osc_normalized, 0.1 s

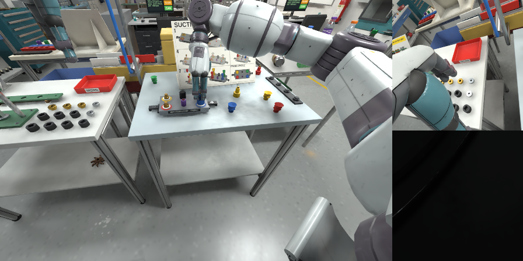R 621 -376 79, 0 -1 -100, -65 76 0, 9, tips 21 42 152, 33 73 154, 9 71 153. L 768 -45 265, 0 0 -100, -100 0 0, 119, tips 22 14 152, 30 -130 154, 6 -130 154. Base. Camera 241 -51 375, 55 -44 -71, -62 -78 0

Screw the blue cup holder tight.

[0.004, -0.004, -0.003, -0.001, 0.000, -0.153, 1.00, 0.000, 0.000, 0.000, 0.000, 0.000, 0.000, 0.000, 0.000, 0.000, 0.000, 0.000, 0.000, 0.000, 0.000, 0.000, -1.00, 0.000, 0.000, 0.000, 0.000, 0.000, 0.000, 0.000, 0.000, 0.000, 0.000, 0.000, 0.000]
